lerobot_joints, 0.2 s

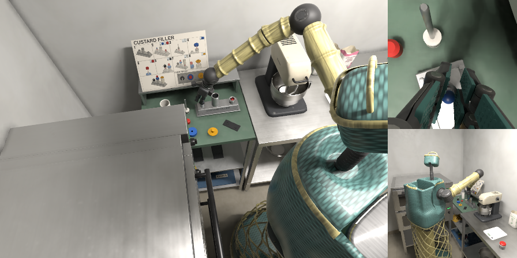R joints 117 18 39 97 101 32 41, 836 -31 105, 30 16 -94, 47 -88 0, 16. Torso joints 778. Base. Camera 18 475 1213, 49 -26 -83, -57 -82 -8
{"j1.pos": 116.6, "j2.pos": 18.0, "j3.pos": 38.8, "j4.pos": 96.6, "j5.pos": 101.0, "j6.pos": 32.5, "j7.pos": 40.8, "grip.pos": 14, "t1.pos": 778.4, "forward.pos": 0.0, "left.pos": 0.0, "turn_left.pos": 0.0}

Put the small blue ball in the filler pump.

{"j1.pos": 116.4, "j2.pos": 17.8, "j3.pos": 38.5, "j4.pos": 96.6, "j5.pos": 100.3, "j6.pos": 31.9, "j7.pos": 41.5, "grip.pos": 11, "t1.pos": 778.5, "forward.pos": -0.2, "left.pos": 0.0, "turn_left.pos": 0.0}
